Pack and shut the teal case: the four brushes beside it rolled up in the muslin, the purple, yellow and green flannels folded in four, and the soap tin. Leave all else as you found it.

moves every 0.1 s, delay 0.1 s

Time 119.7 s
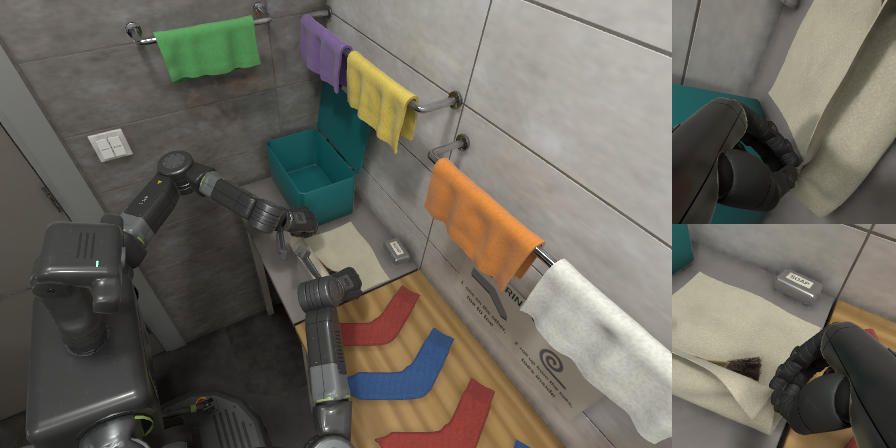C547 R500713394477590536584500554000t515545622i521555625m505552624r487550622l472552609e495693287 L475716442486590540406500466000t515455622i521444625m505445623r487448621l472446609e391669457

hold
L500498499
hold
hold
hold
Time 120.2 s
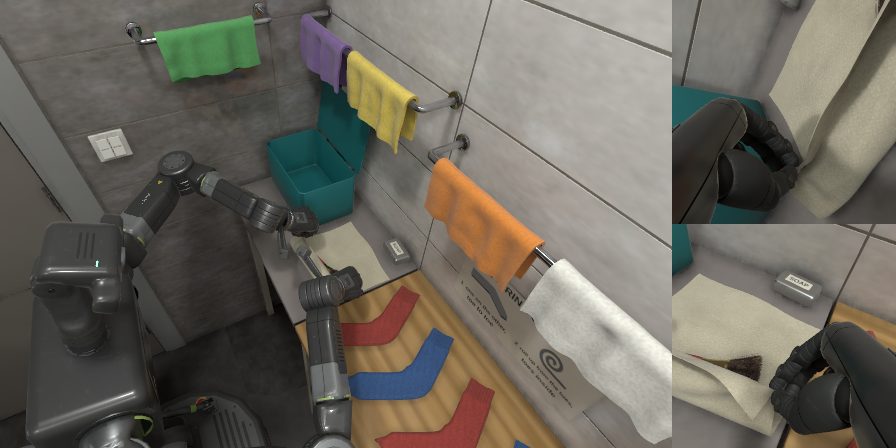C547 R500713394477590536584500554000t515545622i521555625m505552624r487550622l472552609e495693287 L475716442486590540406500466000t515455622i521444625m505445623r487448621l472446609e391669457

hold
hold
R501500499 L501500500500500501500
R503500500499500501500 L503501500500499502500
R505501502498499503500 L505502501500498503500
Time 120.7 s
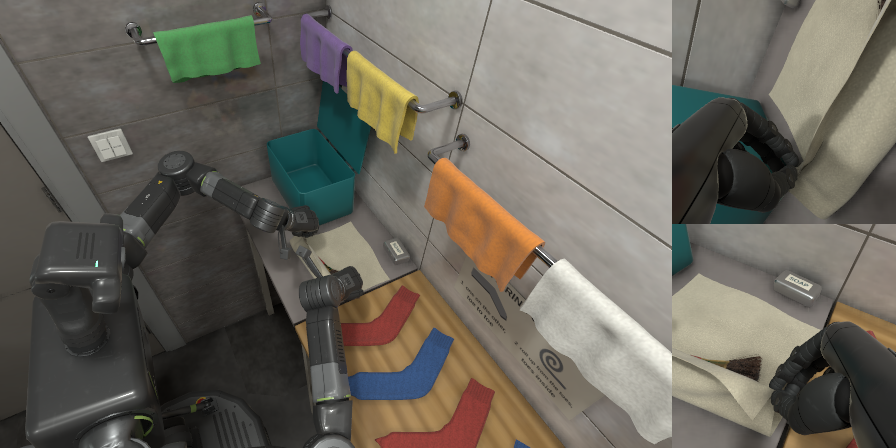C547 R500713395477590536584501554000t515545622i521555625m505552624r487550622l472552609e495693288 L476716443484590540406499465000t515455622i521444625m505445623r487448621l472446609e392669456

R506500503498498503500 L506502501500498504500
R507501503498498503500 L507502502500498505500
R507501502498498503500 L508502502500498505500
R507502502498498503500 L507503502500498504500
R506503502498498503500 L506504502501498504500
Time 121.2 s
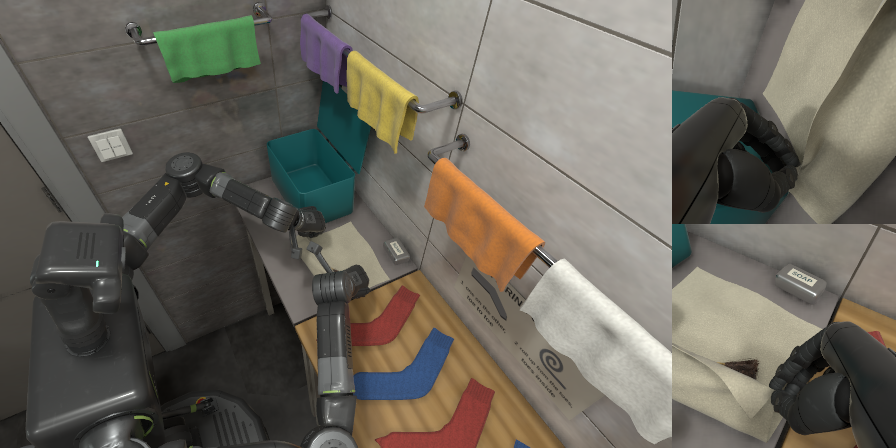C547 R504714396470590531582508556000t515545622i521555625m505552624r487550622l472552609e495692291 L479718444476589539408492462000t515455622i521444625m505445623r487448621l472446609e398669454

R505505502498499503500 L505505501500498503500
R506505502498499503500 L505505501500498503500
R506506502498499503500 L504505501500498503500
R505505502499498502500 L504505501500499503500
R504504501499499502500 L503504501500499503500
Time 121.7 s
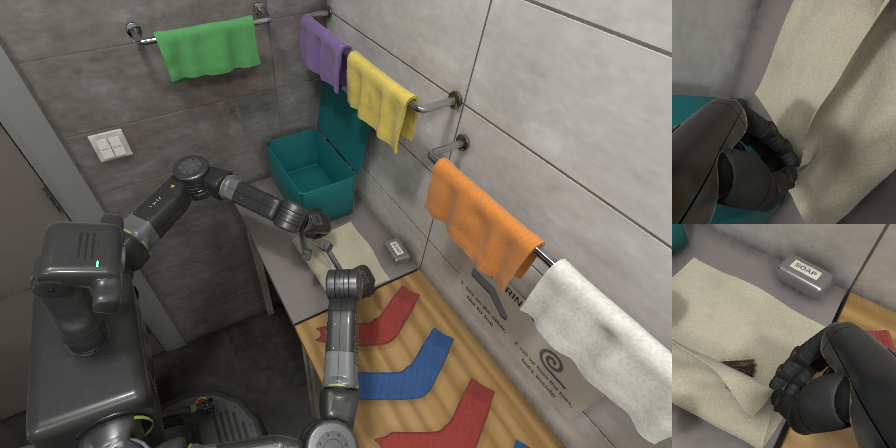C547 R507718398465590527580514558000t515545622i521555625m505552624r487550622l472552609e494692294 L481721445470587538410486459000t515455622i521444625m505445623r487448621l472446609e403669452

R503502501499499501500 L503503500500499502500
hold
hold
hold
hold
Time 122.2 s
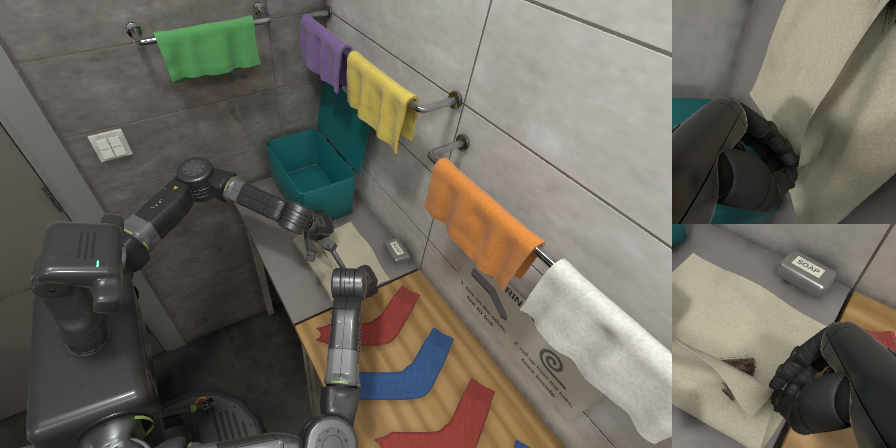C547 R507718398464590526580515559000t515545622i521555625m505552624r487550622l472552609e494692295 L482722445468587538410485458000t515455622i521444625m505445623r487448621l472446609e405670451

hold
R500499499500500501500t502510496i500492497m500500499r500502500l500501500
Rt501498500i500500499m499506501r500509500l500508501
Rt500485502i500510500m500509501r500513500l500515501
Rt500480502i500512500m500513501r500516500l500513500
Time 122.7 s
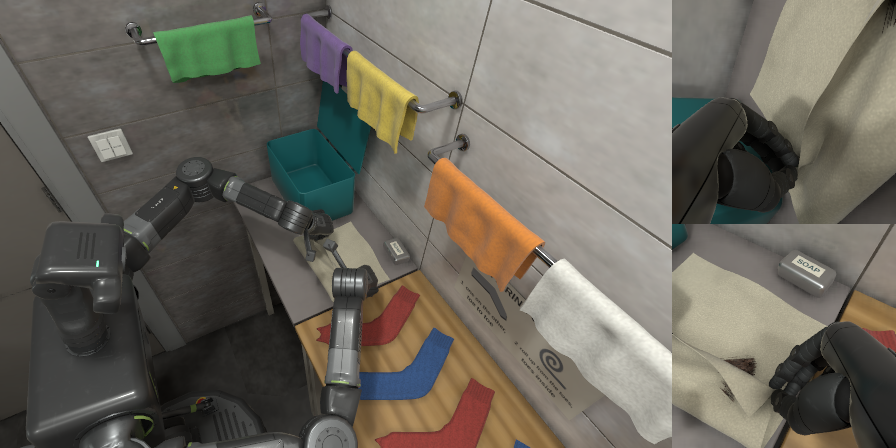C547 R508718398463589526579516559001t515541622i521558625m504557624r487558622l472560610e494692295 L482722445468587538410485458000t515455622i521444625m505445624r487448621l472446609e404670451

Rt500482502i500512501m500511501l501506499
Rt500491501i500506501l501506499
Ri500502500
Rl500504500
Rt500501500
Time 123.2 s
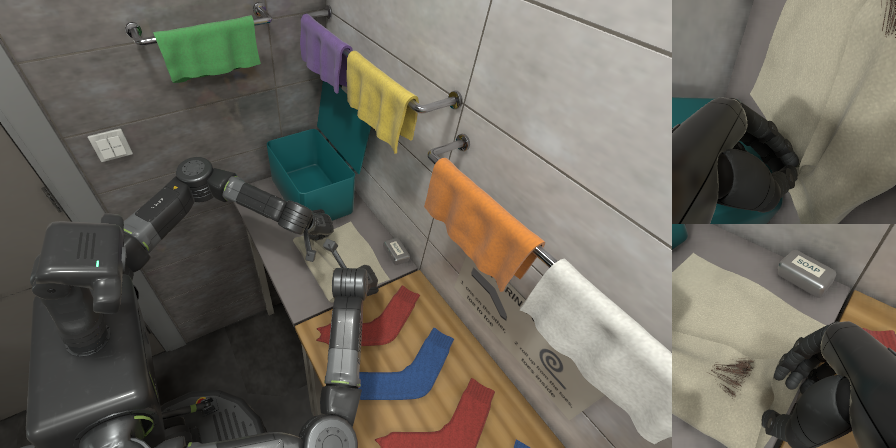C547 R508718398463589526579516559029t515524624i521569625m504568625r487569622l473571609e494692295 L482722445468587538410485458000t515455622i521444625m505445624r487448621l472446609e404670451

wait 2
R501497498501500499500t500499500m500501500r500501500
R503494497501501498500t500498500i500501500m500502500r500502500l500502500
R505490496502502497500
R507488496502502496500t500498500i500502500m500502500r500502500l500502500
R508487496503502496500
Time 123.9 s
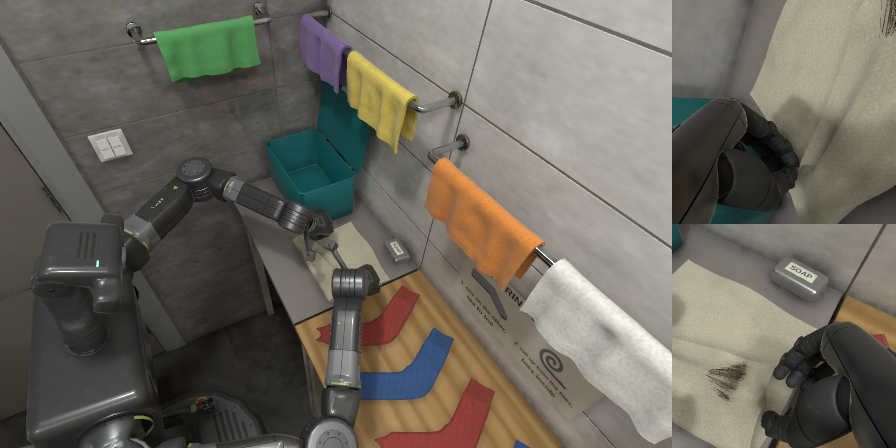C547 R510716397467590528581512557032t515523624i521570625m504570625r487571622l472573609e495691293 L482722445468587538410485458000t515455622i521444625m505445624r487448621l472446609e404670451

R508486496503502496500t500498500i500502500m500502500r500502500l500502500
R508486496503502496500
R507486497502502496500t500498500i500502500m500502500r500502500l500502500
R507487498502502496500
R507487498503502496500l500501500
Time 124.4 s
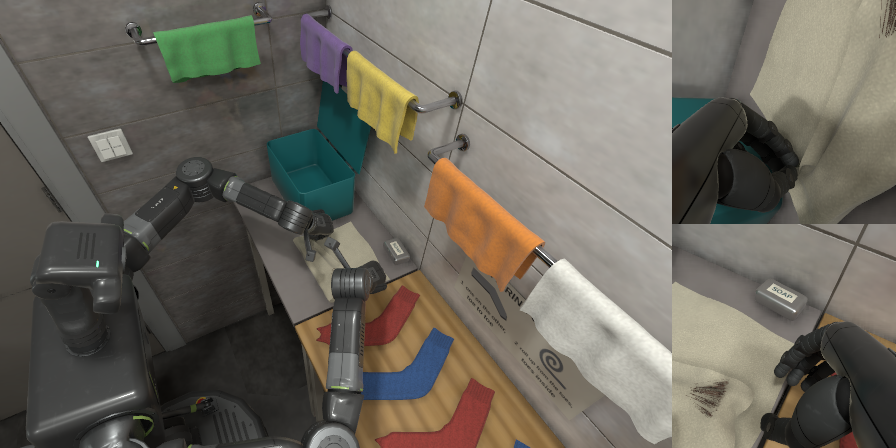C547 R514709396474591533584504555037t515521624i521573625m504573625r487574622l472575609e495689291 L482722445468587538410485458000t515455622i521444625m505445624r487448621l472446609e404670451

R506488498m500501500l500501500
R504490498502501498500
R502494499
hold
R500499499
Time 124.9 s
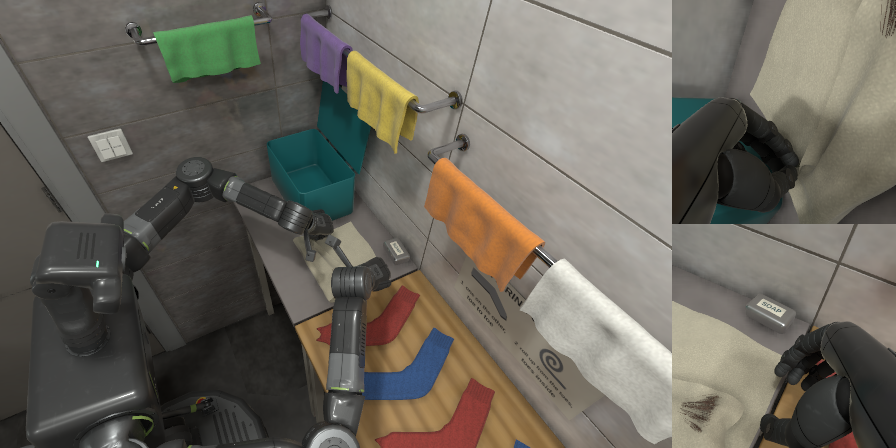C547 R517706396478591536584500554038t515521624i521573625m504574625r487574622l472576609e496687290 L482722445468587538410485458000t515455622i521444625m505445624r487448621l472446609e404670451

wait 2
Lt502491496i499508497m500501500r500498500l500499500
Lt501502500i499500499m499496501r500492501l499493500
Lt500514502i500492500m499490501r500486500l500487500
Lt500518503i500489501m500488501r500490500l500490500
Lt500516502i500490501r500491500l500492500
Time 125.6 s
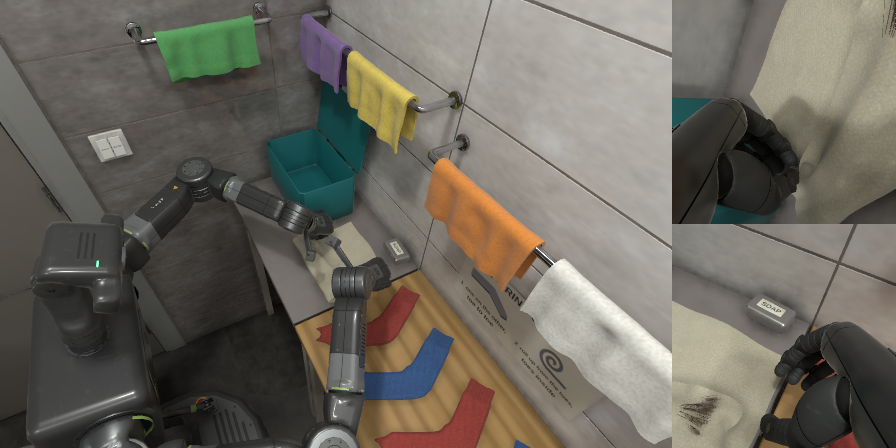C547 R517706396477591536584500554038t515521624i521573625m504574625r487574622l472576609e496687290 L482722445468587538410485458015t515466623i521437625m504436625r487436622l472435609e404670451

Lt500508501l500495500
Lr500497500
hold
hold
hold
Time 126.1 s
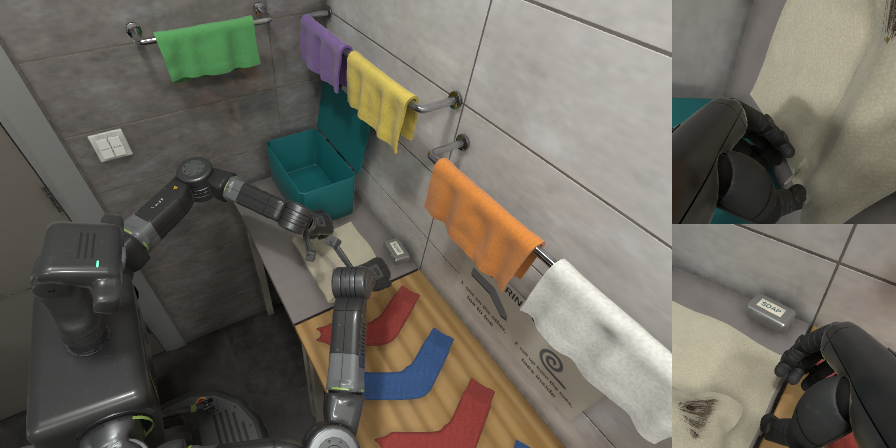C547 R517706396477591536584500554038t515521624i521573625m504574625r487574622l472576609e496687290 L482722445468587538410485458027t515474624i521432625m504432625r487432622l472430609e404670451

hold
R500498497 L500496500
R500496495 L501493500500501499500t500501500i500499500m500499500r500499500l501498500
R501495492 L502489500501501497500
R501494490 L503487500501502497500t500502500i500498500m500498500r500498500l500498500e498492500
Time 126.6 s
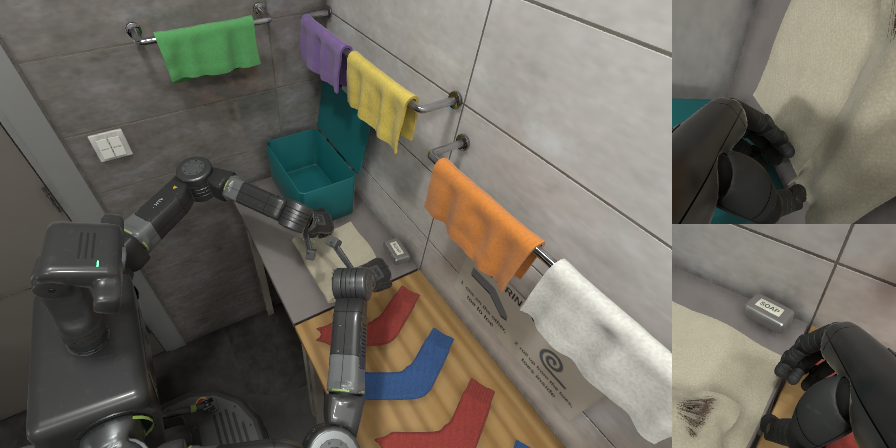C547 R517705395478591536584500554038t515521624i521573625m504574625r487574622l472576609e496687289 L483720446469587538410486459028t515475624i521432625m504431625r487431622l473429609e404669451

R501493488 L503486499501502497500e498492500
R502493486t500497500i500502500m500502500r500502500l500502500 L503486497500502496500t500503500i500497500m500498500r500497500l500498500
R502493483499500500500 L501485493498501495500t500503500i500497500m500497500r500497500l500497500
R502493480i500502500m500502500r500502500l500502500e501502486 L499484490495500494500
R501492477t501498500i500503500m500502500r500503500l500502500 L497483487493499494500t500504500i500496500m500496500r500496500l500496500
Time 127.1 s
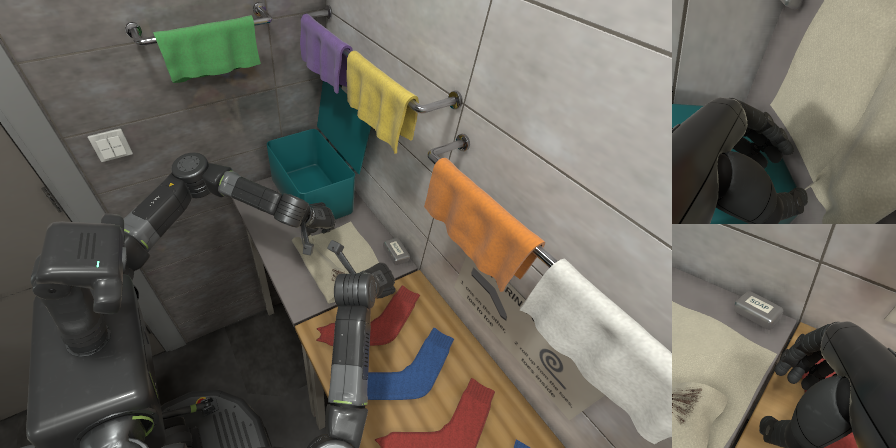C547 R518702387478591536585500553042t514518624i521575625m504576625r487576622l472578609e497687283 L484714444477590537408492461035t515478624i521428625m504428625r487427622l472426609e402666452

R502493476t501498500m500502500l500502500 L497483487493499494500t500503500i500498500m500498500r500498500
R502492476t500497500i500503500m500503500r500503500l500503500 L497483486493499494500t500505500i500495500m500495500r500495500l500495500
R502492477 L497484486493499494500t500502500i500498500m500498500r500498500l500498500
R502492477t500496500i500503500m500503500r500503500l500504500 L497484487493500494500t500505500i500495500m500495500r500494500l500495500
R501492477t500498500l500502500 L497484487494500494500t500502500i500498500m500498500r500498500l500498500
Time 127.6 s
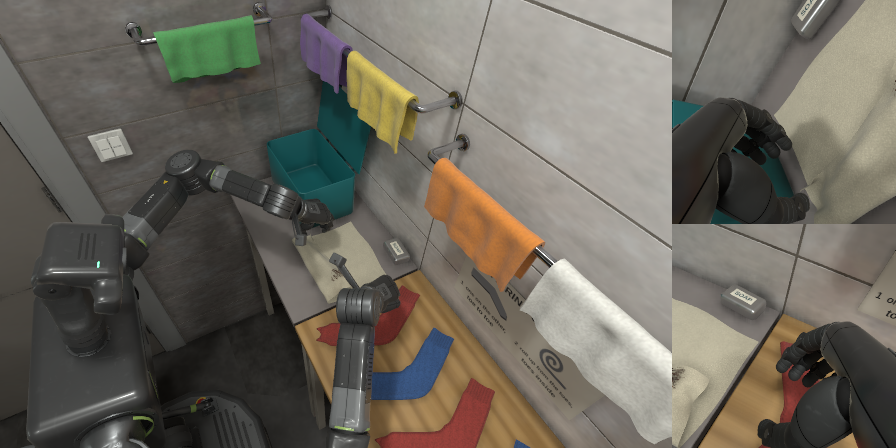C547 R519699376478591536585500553050t515515624i521579625m504579625r487580622l472582609e496686273 L483706437486596525408497461045t515483624i521423625m504423625r487422622l472420609e398665454

R501494481t500497500i500503500m500502500r500503500l500502500 L498486489495500495500t500505500i500495500m500495500r500495500l500495500
R500495486 L498490492496499497500i500497500r500497500l500497500
R500497492m500501500 L499494495
L499497498499500499500
hold
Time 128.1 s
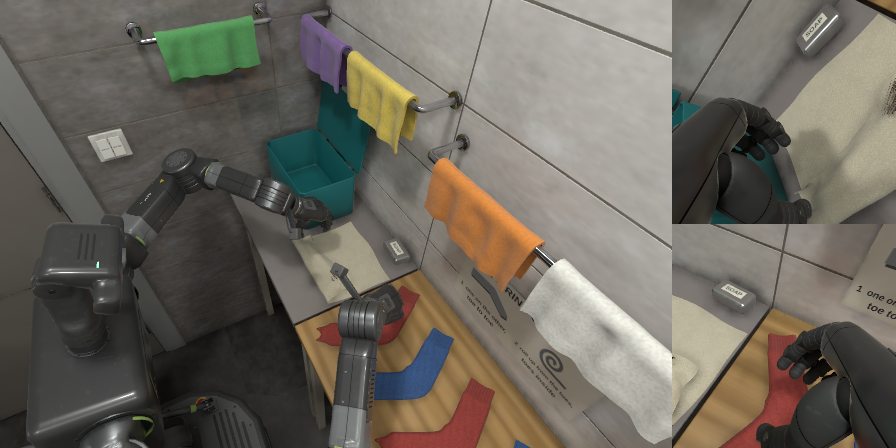C547 R520697370478591535584500554055t515512624i521582625m504582625r487582622l472584609e496686268 L483702433491598519408500460055t515488624i521419625m504418625r487418622l472415609e397665454

hold
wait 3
L499500500
hold
hold
hold
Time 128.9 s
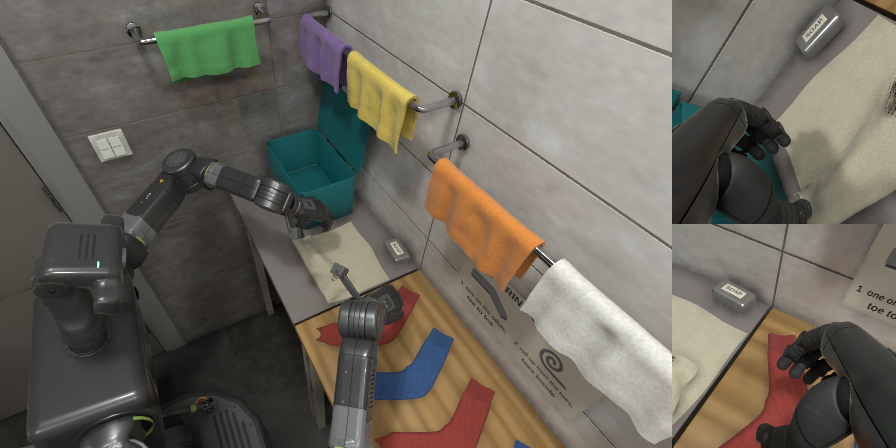C547 R520697370478591535584500554055t515512624i521582625m504582625r487582622l472584609e496686268 L483702433492598519408500460055t515488624i521419625m504418625r487418622l472415609e396665454

R500501506499499499500 L503500502m500501500
R501503513498498498500t500501500r500499500l501499500 L507502506500501500500t500499500m499500500r500501500l500502500
R502507522496497497500t500505500i499497500m500498500 L512504510500502500500i500501500m500501500e505501498
R504509528495496495500t500502500i500498500r500498500l500498500 L516506514500503500500t500498500i500502500m500502500r500502500e505501498
R503510531494495495500t500505500i500497500 L518506515500503500500t500495500i500503500m500501500l500501500
R503509531494495495500t500501500m500498500r500498500 L518506514499503499500t500498500m500502500r500502500
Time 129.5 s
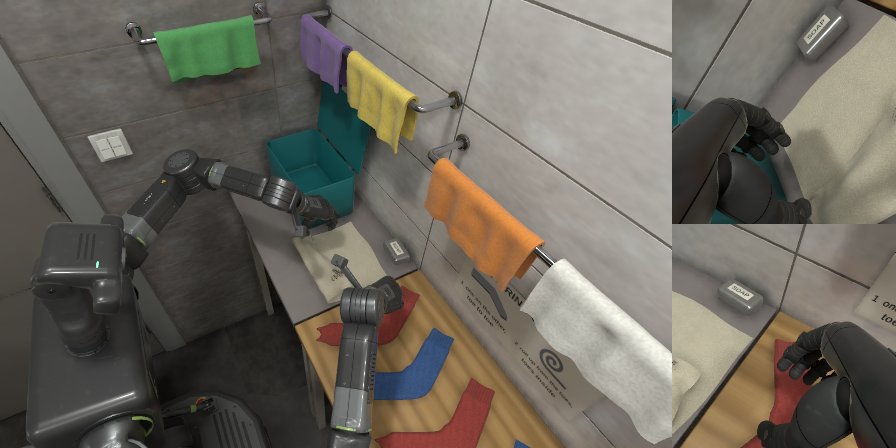C547 R521701379480594529582499558050t515515624i521580625m504580625r487581622l472582609e497685280 L489704438492598519407499463052t515487624i521420625m504419625r487419622l472418610e399666453

R503509531494495495500t500503500i500498500l500499500 L519505514499503499500t500496500i500502500r500502500l500501500
R503510531495495495500t501500500m500498500r500497500l500498500 L518505514500503499500t501492499i500505500m500503500r500502500l500502500
R504510531495495495500t500504500i500498500 L518506514500503499500t500499500i500501500m500501500r500502500
R504510531495496494500t500499500i499500500l500498500 L518506514500503499500t500495500i500503500m500502500r500502500l500502500
R503509530495496494500t500504500i500498500m500498500 L518506514500503499500t499503500i500499500
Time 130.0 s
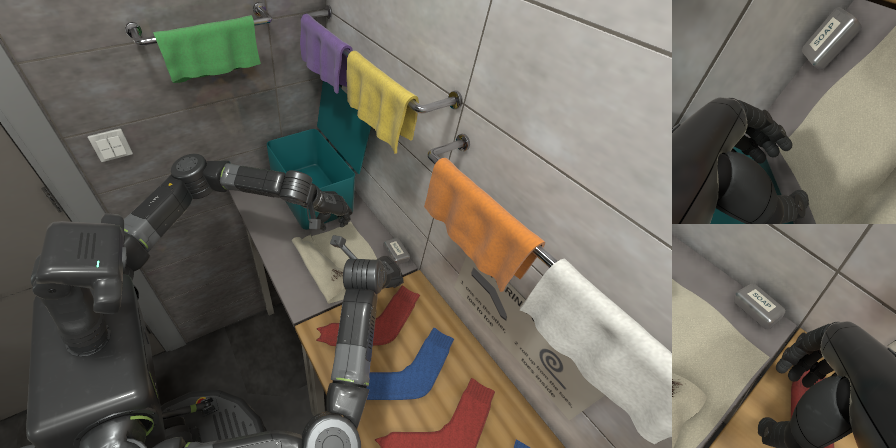C547 R524706395486597517576500565044t515518624i521577625m504578625r487578622l472580609e495682298 L499708446493598518405499468043t515480624i521424625m504422625r487422622l472420610e404669451

R502510528495496495500t500499500i500500501m500499500r500499500 L517507512500503500500m500502500
R503512524496496496500i500499500m500499500 L514509511t500503500i500499500
R503515519497498497500 L511512508500501499500
R503517514499499499500 L507515506501501499500
R502517510 L504517504e505506498
